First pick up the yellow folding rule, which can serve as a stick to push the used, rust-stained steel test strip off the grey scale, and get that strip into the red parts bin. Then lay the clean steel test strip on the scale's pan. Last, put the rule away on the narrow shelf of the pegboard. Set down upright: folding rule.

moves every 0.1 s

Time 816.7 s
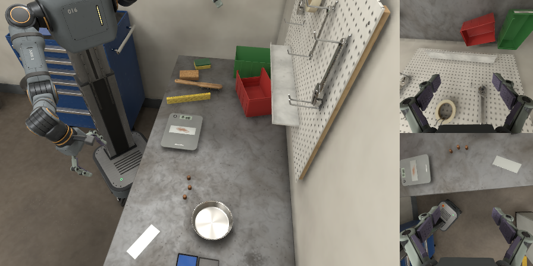C549 R408686390537592511476520405106e349665449 L518616530558578477518515597106e469602616

R498499501 L498499502500500500460
L498502501499497500460
L499507500497493501460
L499516498494486503460
L499525497490479505460
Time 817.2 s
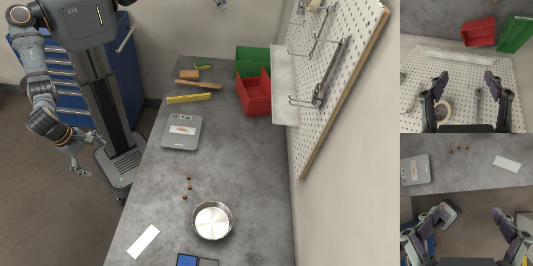C549 R408686390537592511476520405106e349665449 L518619529558579480508519598072e470602616

L499532496487473506466
L498538497485468507500
L497541498483466507500
L496542501482465507500
L496541502482465506500e518551488
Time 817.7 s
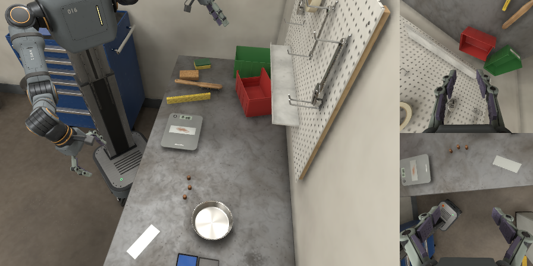C549 R408686390537592511476521405106e349665449 L518636527558581489461540583045e474608612

L495540503482465506500e513536489
L494539502482464506500e505517495
L492538502481464506500e505524494
R498499500 L490538501481465505500e506547488
L488540500481465505500e506571481
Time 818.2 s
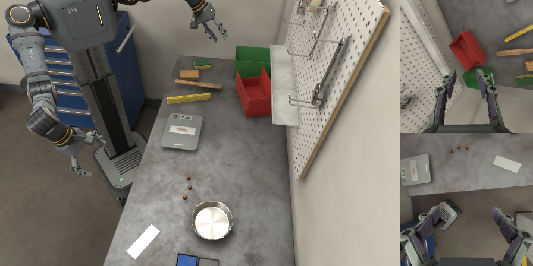C549 R408686390537592511476520405106e349665449 L516653527555584495424552538045e478623609

L488543500482465505500e500574479
L488546500482464504500e494568480
L487548501483464503500
L486549502483464502500
L485550503483464502500
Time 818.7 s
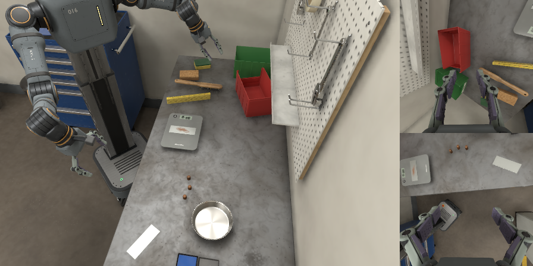C549 R408686390536592511476520405106e349665449 L511673526551586501416550480045e476650602

L485551505483463502500
L484551505482463502500
L483552506482464502500
L482551506483464502500
L481551507483464501500
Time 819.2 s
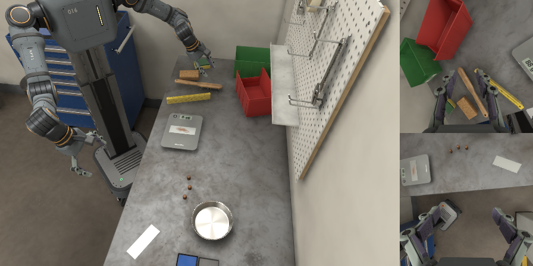C549 R408686390536592511476521405106e349665449 L505696527547588506440536428045e466668601

L479551507483464501500
L479551507483464501500
L479551508483464501500
L479551507483464501500
L479547507484466500500
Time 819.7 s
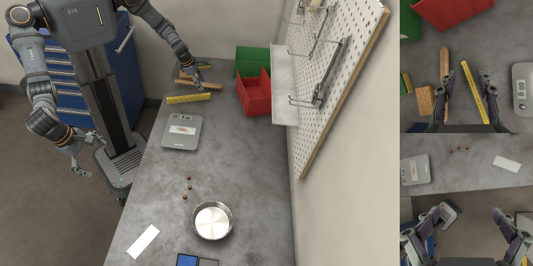C549 R408686390536592511476521405106e349665449 L497716530543590507482516403045e448682601

L481542506486470500500
L485531505489477500500
L489522503492484500500
L493512502495491500500
hold
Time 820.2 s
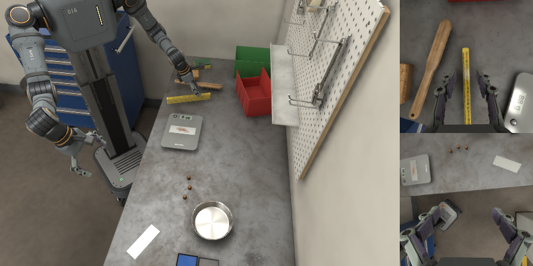C549 R408686390537592511476521405106e349665449 L491730531540591507516500401045e436687601

hold
L500499501500500500500
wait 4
L499498501
hold
hold
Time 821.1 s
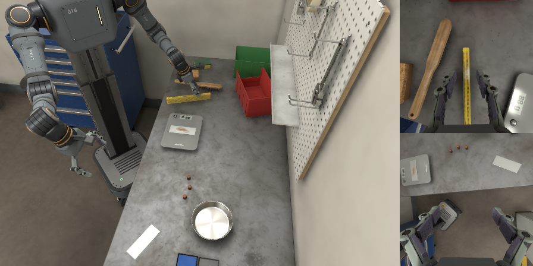C549 R408686390537592511476521405106e349665449 L491730531540591507516500401045e436687602

hold
L498504501
L498510502
L498516502
L499518502
L499516501
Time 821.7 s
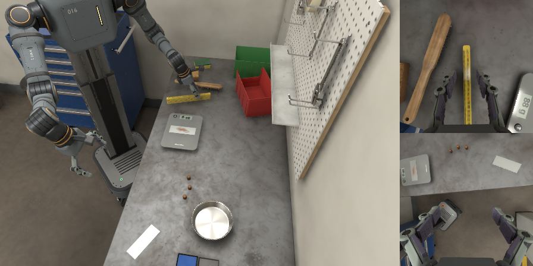C549 R408686390537592511476521405106e349665449 L491735532540591507517500401045e433689601

L499513501
L499507501
hold
hold
hold
L499499500500500500461
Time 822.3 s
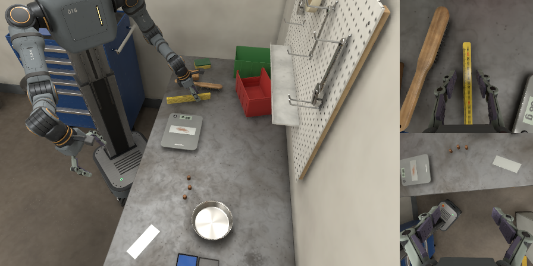C549 R408686390537592511476521405106e349665449 L491738532540591507517500401045e431689600

hold
hold
hold
hold
hold
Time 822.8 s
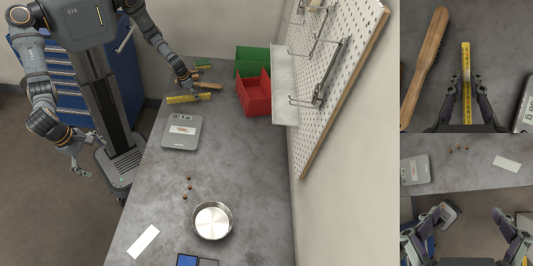C549 R408686390537592511476521405106e349665449 L491738532540591507517500401016e431690600

hold
hold
L499496501
L498491500
L497485499
L496480497
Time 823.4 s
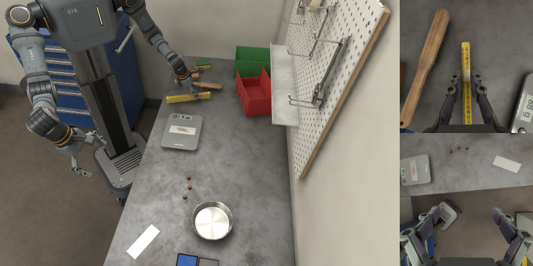C549 R408686390537592511476521405106e349665449 L491737531540591507516500401016e431689600

L496480497
L497483497
L498489499
hold
hold
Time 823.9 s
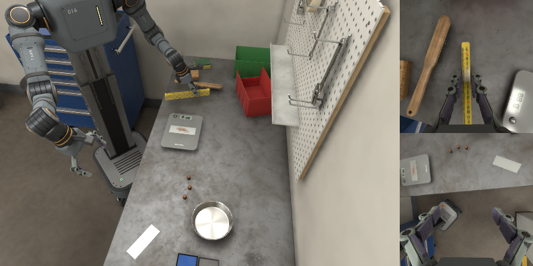C549 R408686390537592511476521405106e349665449 L490730530540591507516500401016e433689600

hold
L497494497500505500500
L495489492500511500500
L492485487500517500500
L490485484500521500500
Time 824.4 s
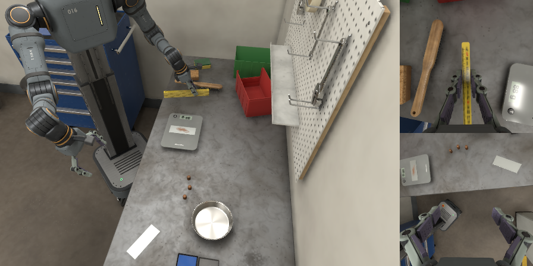C549 R408686390536592511476521405106e349665449 L489728528541591503506501400016e433689600

L488487482500523501500
L488489481500523501500
L487491481500523501500
L487493480500523501500
L485496480499524502500
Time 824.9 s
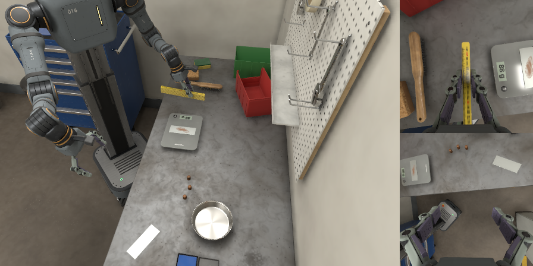C549 R408686390536592511476521405106e349665449 L483724519538592489469501405016e430691598

L485497480499524502500
L484498481499524501500
L484499481499523501500
L484499481499523501500
L484499481500523502500
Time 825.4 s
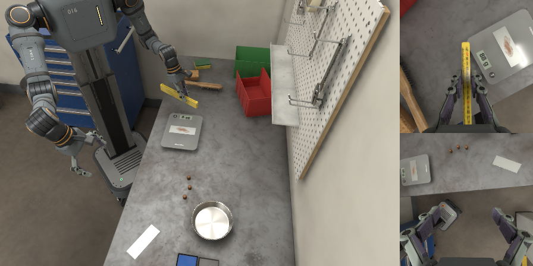C549 R408686390537592511476520405106e349665449 L477723510530592476438499421016e426693595

L484499482500524502500
L483498482500524502500
L483498483499524501500
L482497483499523502500
L482498484499523502500
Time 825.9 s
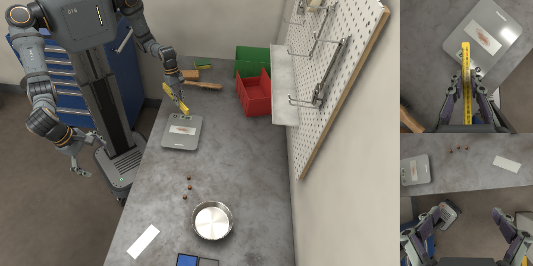C549 R408686390537592511476521405106e349665449 L470723502518593467415498448016e423695590

L482499485500523502500
L483500486500524502500
L483502486500524502500
L484504487500523502500
L484507488500523502500
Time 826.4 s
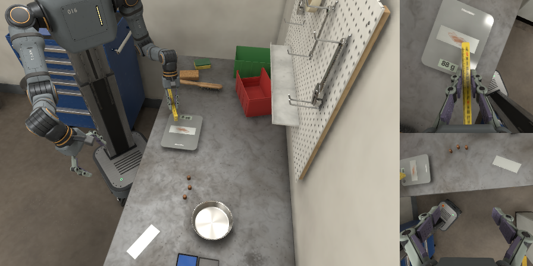C549 R408686390537592511476521405106e349665449 L463724496504593464403495477016e421696583

L484510490500523502500
L484513491501523502500
L487512493501519501500
L490510495501515501500
L494506498500509500500
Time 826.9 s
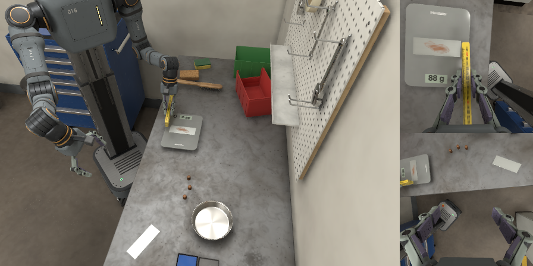C549 R408686390537592511476521405106e349665449 L457729492490593465401493509016e419697577

hold
L499500501
hold
hold
hold
L500501500
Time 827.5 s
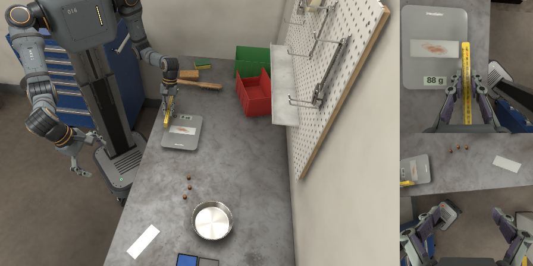C549 R408686390537592511476521405106e349665449 L457730492490593465401493511016e419697577

L500503500
L500504500
L500504500
L500504501
L500503501
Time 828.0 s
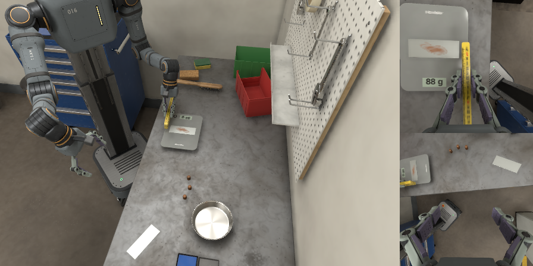C549 R408686390537592511476521405106e349665449 L457732491490593465401493511016e418697577

L500503501
L500502501
L500502501
L499503502
L500499501500500500500
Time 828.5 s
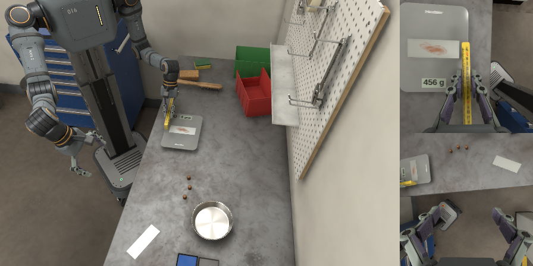C549 R408686390537592511476521405106e349665449 L457733491490593464401494511016e418697577

L500498501501500500500
L500498501
hold
hold
hold
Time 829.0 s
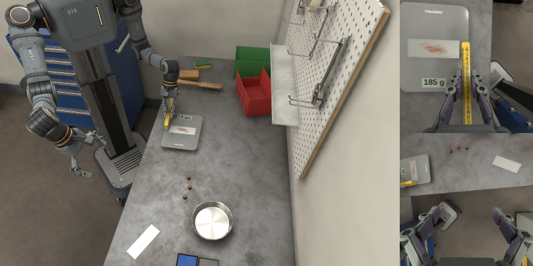C549 R408686390537592511476521405106e349665449 L457733491490593465401493511016e418697577

L506499501
L513499499
L523499498501500500500
L528499497
L532499497
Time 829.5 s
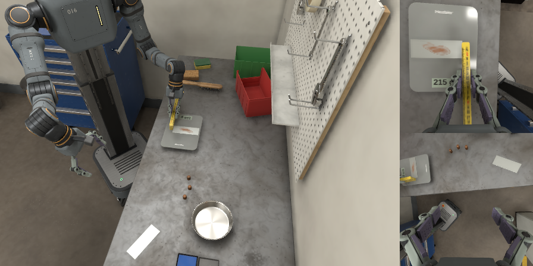C549 R408686390537592511476521405106e349665449 L463733490489593465401493511016e426696577

L532499497
L531499497
L531499496
L532499496
L533499496
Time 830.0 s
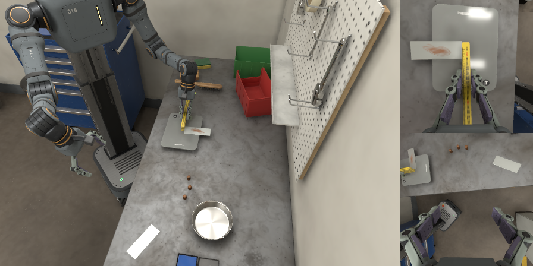C549 R408686390537592511476521405106e349665449 L477733488489593465401493512016e438693574

L533499496
L532499496
L532499496
L531499496
L529499497
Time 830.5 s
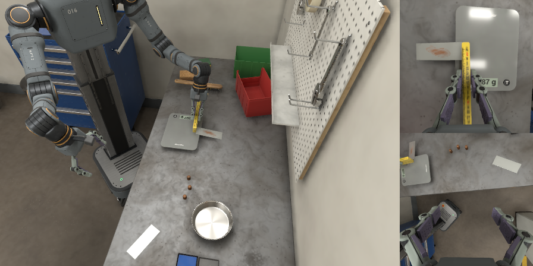C549 R408686390537592511476520405106e349665449 L491733486489593465401493512016e448689570

L526499497
L517499499
hold
hold
hold
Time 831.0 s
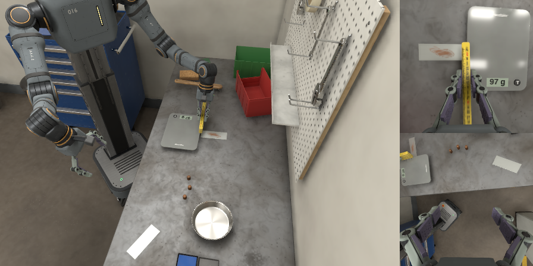C549 R408686390537592511476521405106e349665449 L498733485490593466401493511016e452687567

hold
hold
L507491500499497500500
L516483500498493499500
L531476501498488498500
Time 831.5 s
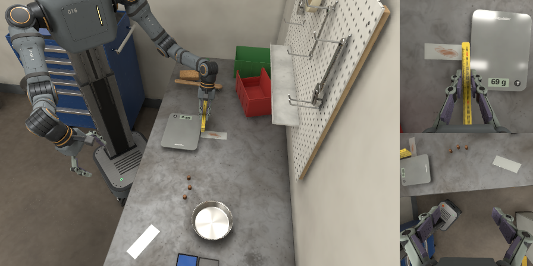C549 R408686390537592511476521405106e349665449 L502730485492593464400494507016e453687567

L542475504498484498500
L553481507498481497500
L559490510498480496500
L560501512498480496500
L558510514498480496500
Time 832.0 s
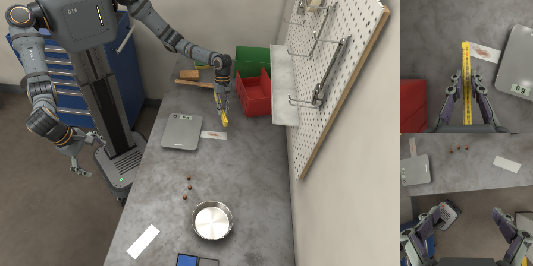C549 R408686390537592511476520405106e349665449 L525725488505592461402497480016e462680567

L547519513499483496500
L534525512500486496500
L520525508500491497500
L509522505
L503516503500498499500
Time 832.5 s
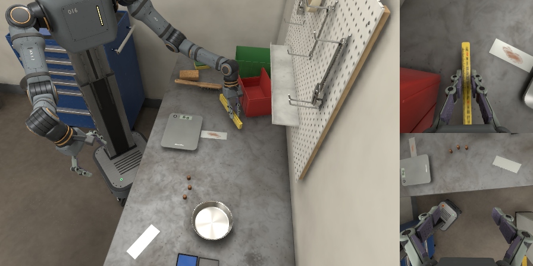C549 R408686390537592511476520405106e349665449 L538735492514591462407500464016e465677564

L500513502
L498508501
L498504501
hold
hold
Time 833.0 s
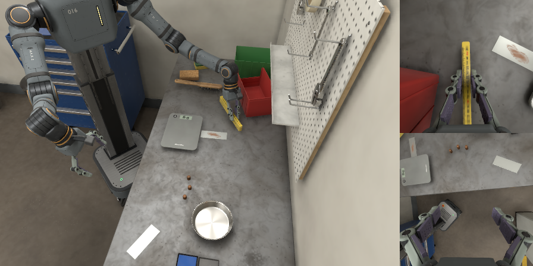C549 R408686390537592511476521405106e349665449 L538738492515591462407500464016e464678563

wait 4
L498499500
hold
hold
L498498501500499500534
hold
hold
hold
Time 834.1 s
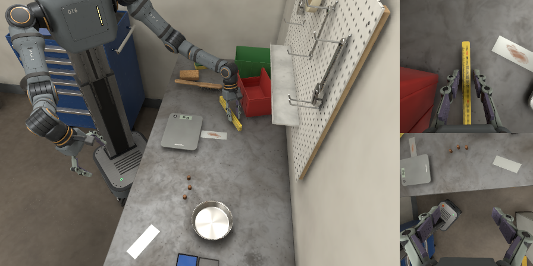C549 R408686390536592511476521405106e349665449 L537738492515591462407500463037e464678563

hold
L499499500
hold
hold
L499493501
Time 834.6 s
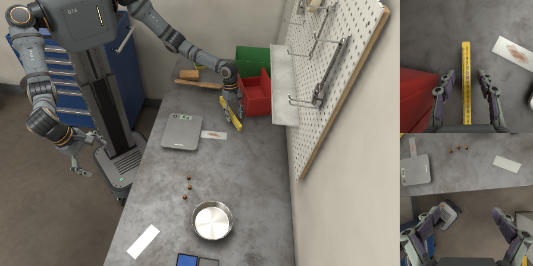C549 R408686390536592511476521405106e349665449 L537738492515591462407500463050e464678563

L499484501
L498474497500496499510
L496466491500489499500
L493467485500482499500
L488473481500478500500
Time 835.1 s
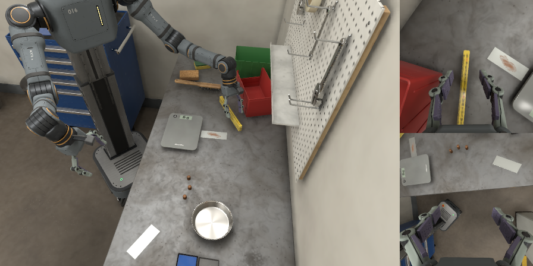C549 R408686390536593511476520405106e349665449 L536727489521591465413501451060e464678564

L484482479500477500500
L480489478500476500500
L478495478500476500500
L475500478500476500500
L473505479500477500500
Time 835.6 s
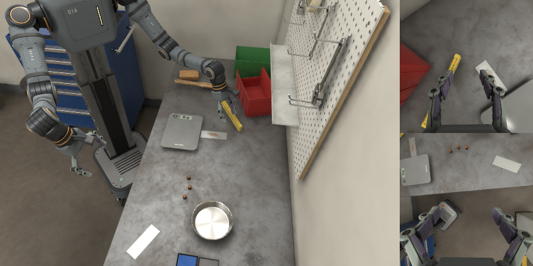C549 R408686390536593511476520405106e349665449 L528725479532591474435501424060e456682555

L471508480500477500500
L470511481499476500500
L470513483499476500500
L469517485500476500500
L470522488500477500500
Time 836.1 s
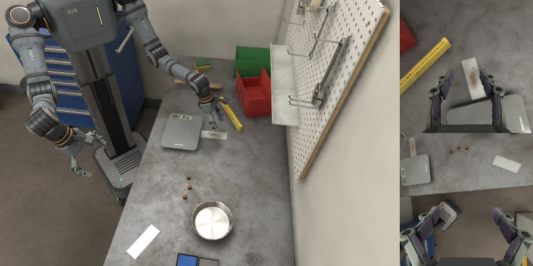C549 R408686390536592511476520405106e349665449 L516731471538591486466500406060e444686544

L472524490500478500500
L476522493500481500500
L483516496500487500500
L491508499500493500500
hold
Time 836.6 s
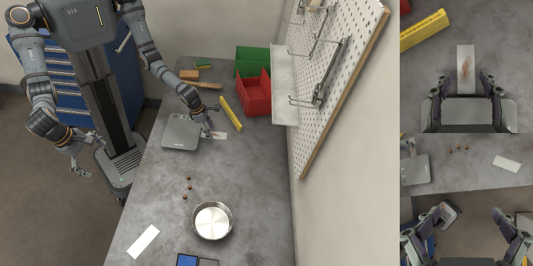C549 R408686390537592511476521405106e349665449 L508738468540591495487500401060e437686538

L499499501
hold
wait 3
L501500502
hold
hold
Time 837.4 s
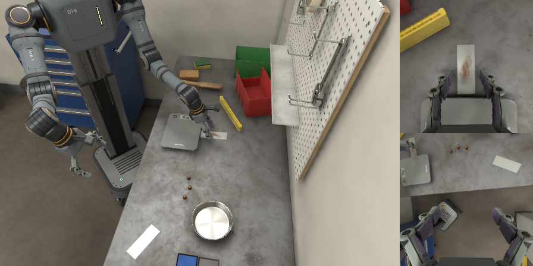C549 R408686390537592511476521405106e349665449 L508738468540591495487500401060e437686538

hold
hold
L499500501
L499502502
L499504502
L499505502
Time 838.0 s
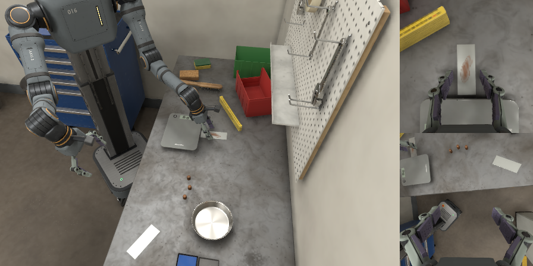C549 R408686390537592511476521405106e349665449 L508740468540591495487500401060e437686538

L500505501
L500505501
L500504501
L499504501
L499504502
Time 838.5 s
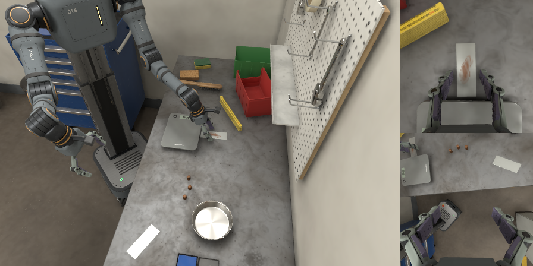C549 R408686390537592511476521405106e349665449 L508742468541591495487500401060e437686538

L499499501
hold
hold
hold
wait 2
L500499502500500500470
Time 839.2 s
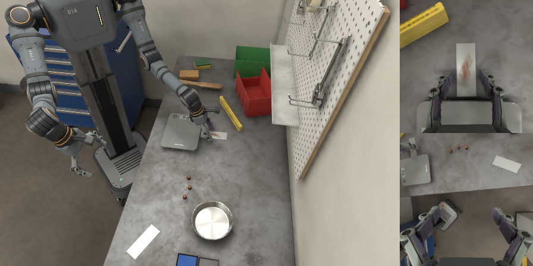C549 R408686390537592511476521405106e349665449 L508742468540591495487500401060e437686538

hold
hold
hold
hold
hold
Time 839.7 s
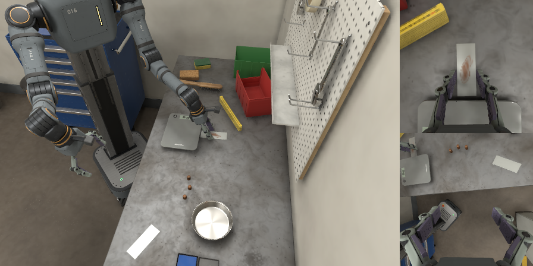C549 R408686390537592511476521405106e349665449 L508741468541591495487500401044e437686538

L500500501
L501495501
L502490501
L504482501
L504478501
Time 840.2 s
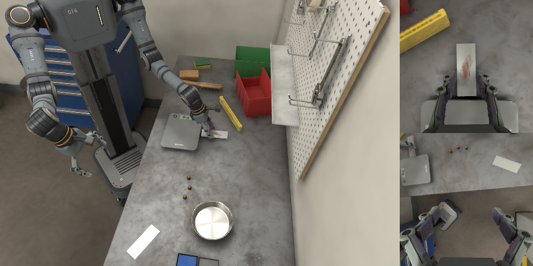C549 R408686390537592511476521405106e349665449 L509738468540591495487500401043e437686538

L503480501
L502486501
L501492500
hold
hold
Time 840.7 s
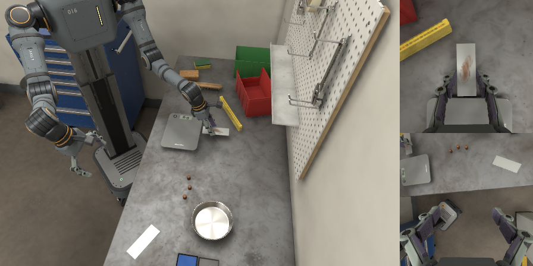C549 R408686390537592511476521405106e349665449 L510734468540591495487500401043e439685537

hold
L500497502
L504490505500504499500
L511480510500508499500
L521468518501513499500
L530460525502517500500
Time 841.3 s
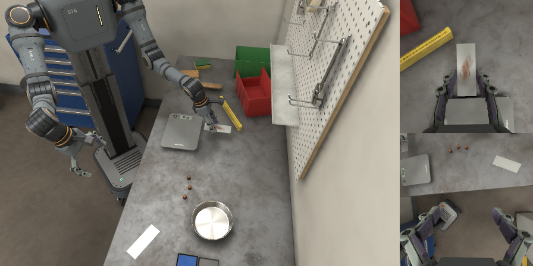C549 R408686390537592511476521405106e349665449 L513728471541591492480501402043e441686540

L537457532503520499500
L541457536503521499500
L543460540503522498500
L543462542502522498500
L542466545502522498500
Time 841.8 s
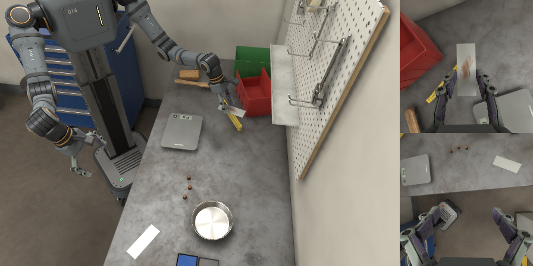C549 R408686390537592511476521405106e349665449 L530711485538591483451505413043e457682555

L542470548502521498500
L542476551503522498500
L542481553503522498500
L540488555503522498500
L537494557502521497500
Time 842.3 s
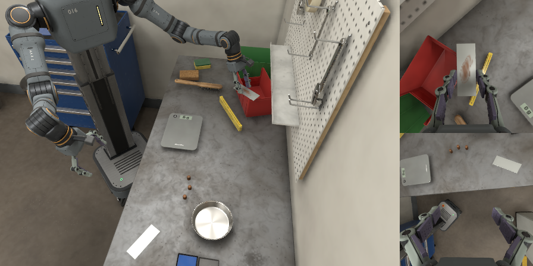C549 R408686390537592511476521405106e349665449 L547702504534591476428509432043e472670576

L535498560502521497500
L532501561502520497500
L529505561501520497500
L525513558501518497500
L518527544501514497500
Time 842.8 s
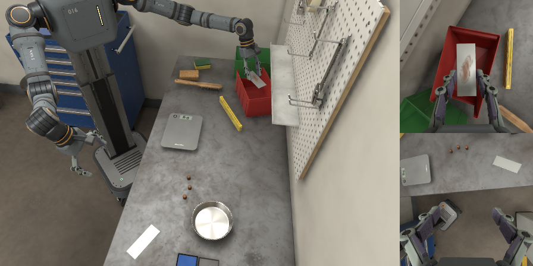C549 R408686390537592511476521405106e349665449 L563704532528590467409513460043e477657593

L511540528501509497500
L505551511
L502555502
L500554497
L499550496
